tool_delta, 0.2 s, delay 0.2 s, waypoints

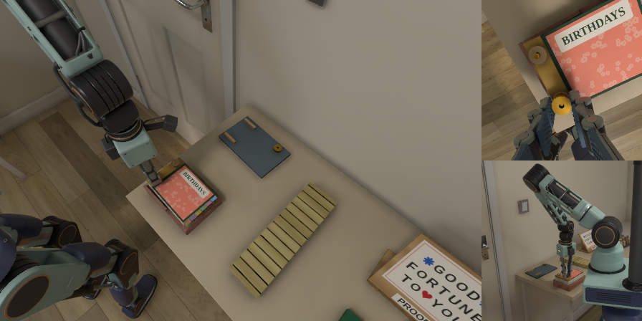R -207 579 310, 0 100 2, 54 1 -84, 22. Base. Camera 676, 1 86 52, 100 -2 0

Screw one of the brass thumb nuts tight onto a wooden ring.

R500500500500500500509 B500500500
